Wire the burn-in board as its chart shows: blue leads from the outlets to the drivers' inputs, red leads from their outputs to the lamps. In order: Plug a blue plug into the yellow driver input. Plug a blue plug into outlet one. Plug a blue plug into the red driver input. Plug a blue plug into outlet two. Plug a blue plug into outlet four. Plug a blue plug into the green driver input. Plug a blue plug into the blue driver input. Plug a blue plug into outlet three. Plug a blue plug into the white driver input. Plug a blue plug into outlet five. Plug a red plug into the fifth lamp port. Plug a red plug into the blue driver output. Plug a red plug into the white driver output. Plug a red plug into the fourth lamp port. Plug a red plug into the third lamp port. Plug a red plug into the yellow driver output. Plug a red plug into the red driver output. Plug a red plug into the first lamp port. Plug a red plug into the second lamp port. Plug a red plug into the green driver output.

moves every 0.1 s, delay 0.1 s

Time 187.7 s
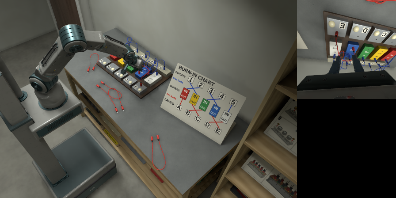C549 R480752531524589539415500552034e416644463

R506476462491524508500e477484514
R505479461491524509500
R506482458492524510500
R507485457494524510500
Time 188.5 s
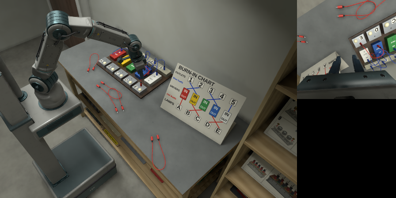C549 R485736496511599504471499596034e405636469

R508499454499524512500
R508501455500524512500
R508504456500524512500e522518482
R509507456501523511500
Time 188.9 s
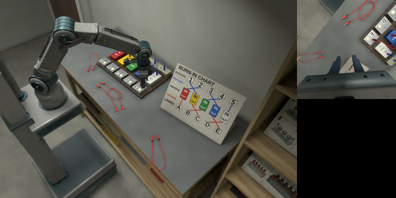C549 R489735477494600501506499600034e412641465

R509510455503523511500
R508512456504524511500
R508515458505524511500
R508519459506524510500
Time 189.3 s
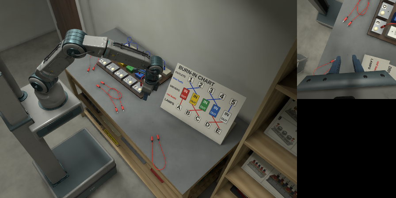C549 R492738458479597509541500591034e422651456

R507522461507524509500
R507525463507524509500
R506529465508524508500
R505533469509524507500
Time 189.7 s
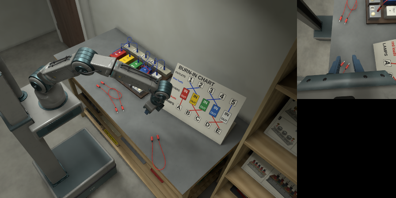C549 R496747442472592528570500571034e431666445

R504535474510524506500
R503538479510524505500
R503541483511524505500
R503542485511524504500
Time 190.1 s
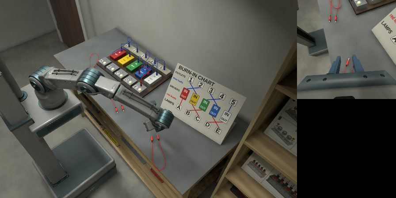C549 R498762430477584550591500542034e435683433

R504538488510521502500e494532475
R503530492508516501500e493525480
R502519496505511500500
R501508499
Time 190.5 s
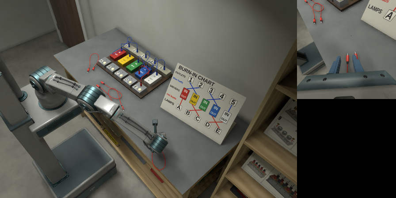C549 R499778425491574566599501513034e433698422

R500501500
hold
hold
R499507505502501500490
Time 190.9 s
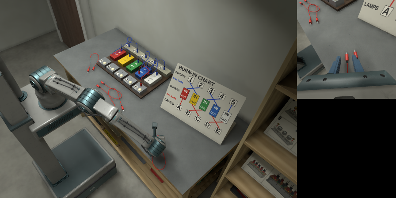C549 R499780425494573568600500509034e433699421

R499514511504502500500
R499520510504502500500
R500520506503501500500
R500515503
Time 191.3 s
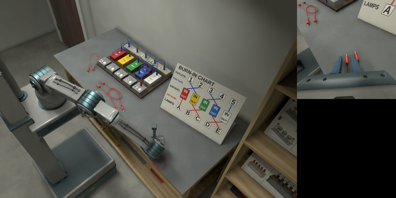C549 R499786428495570571600500507024e433701420

R500510502
hold
hold
R499500500
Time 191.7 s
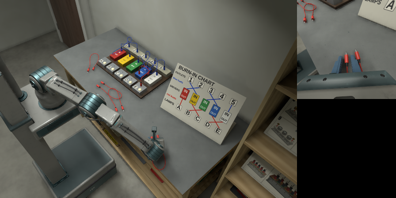C549 R499790429496569572600500506024e434705420

R499499500
hold
hold
R500499500500500500476
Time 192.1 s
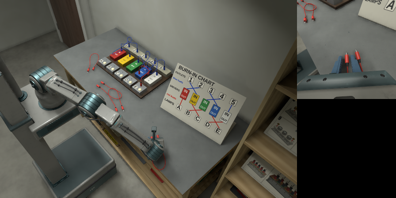C549 R499790429496569572600500506024e433705420

hold
hold
R500500500
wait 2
R500489502497498500500
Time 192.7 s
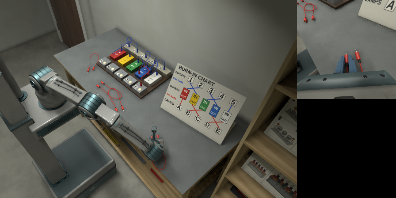C549 R499790429496569572600500506011e433705420

R500478506494496500500
R500467515488491499500
R499462524483487498500
R499461533480484496500
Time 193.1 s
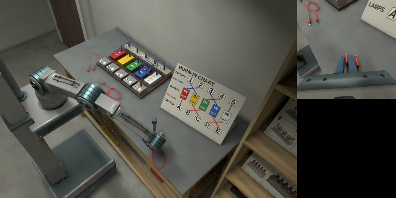C549 R499780433490578562599500515011e434694424

R498465538480484495500
R498469541481484494500
R499472543481484493500e490455545
R498475545482484492500
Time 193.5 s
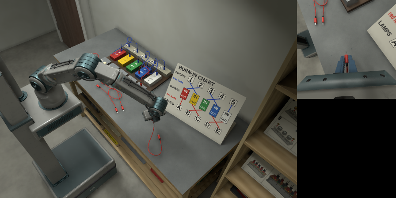C549 R498765449486593534592500538011e432669443

R498476546482484491500
R499478547483484490500
R499480549483484489500
R498483549484484487500
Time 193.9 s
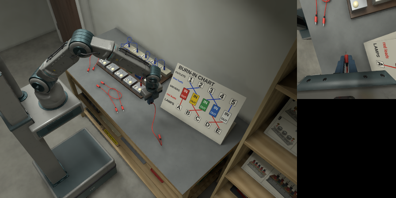C549 R497756469495600507581500559011e426653463

R498484550484484486500
R498486552485484485500
R498488553486484484500
R498491553487484484500
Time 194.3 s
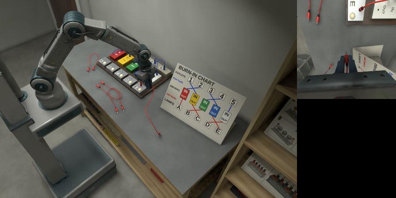C549 R497749490517597485564500576011e416643482

R498494553488484483500
R498500552489484482500e481497542
R498505552491484481500
R498514551492485482500
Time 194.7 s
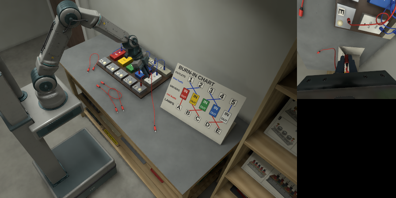C549 R496748513546586477545500590011e407640500

R498523550494487484500
R498534541496490489500
R499541529498494493500
R500539515e500533542
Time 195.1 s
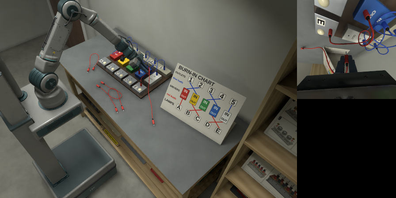C549 R495759531565573481528500596011e400648525

R500530507
R500516501
R500505500500500500500
hold
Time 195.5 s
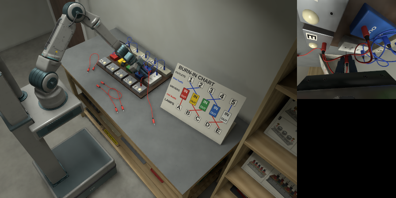C549 R495769534567572481527500596011e400659538

R500500500
hold
hold
hold
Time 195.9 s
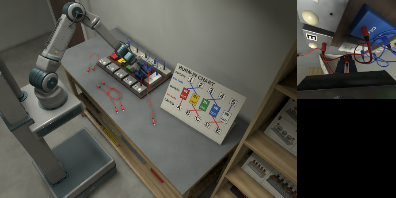C549 R495769534567572481527500596011e401659538

hold
hold
R501505499
R503510497
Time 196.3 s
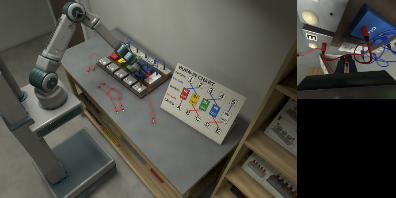C549 R495770534567572481528500596011e401659538

R503511498
R501509499
R500508500
R500507500
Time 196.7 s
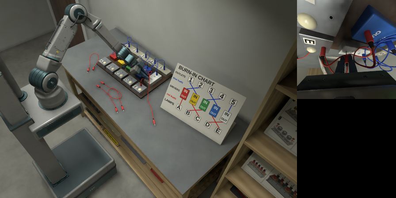C549 R496774534567572481528500596011e402662541

hold
hold
hold
R500506500
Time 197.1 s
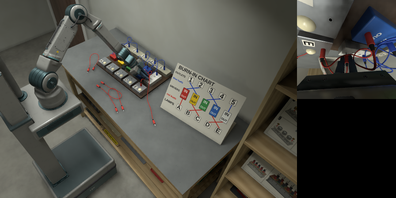C549 R496775534567572481528500596011e402664542

R500510500
R500511500
R500512500
R500511500
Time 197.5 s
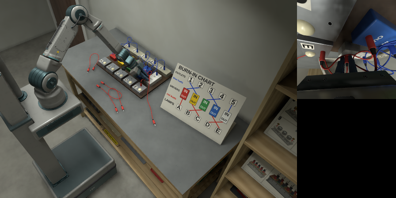C549 R496777534568571481527500596011e403665543

R500508500e501506504
R500505500
R500501500
R500500500
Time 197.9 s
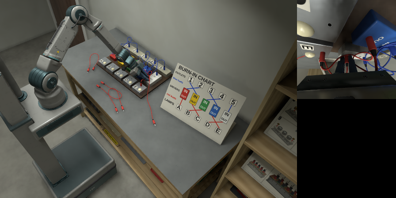C549 R496777534568571481528500596011e402666544

hold
hold
R500500500500500500517
hold
